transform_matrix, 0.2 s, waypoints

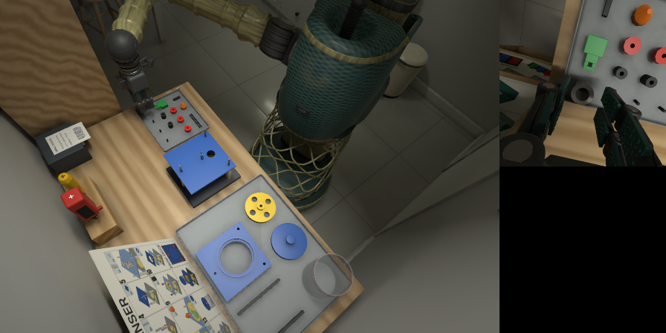R 562 -455 74, 0 0 -100, 28 96 0, 44. Camera 916 192 879, -42 -22 -88, -60 80 9
matrix: -0.961 0.276 -0.004 0.562 0.276 0.961 0.000 -0.455 0.004 -0.001 -1.000 0.074; gripper: 0.044

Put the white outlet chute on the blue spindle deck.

matrix: -0.962 0.273 -0.008 0.562 0.273 0.962 0.006 -0.455 0.010 0.004 -1.000 0.067
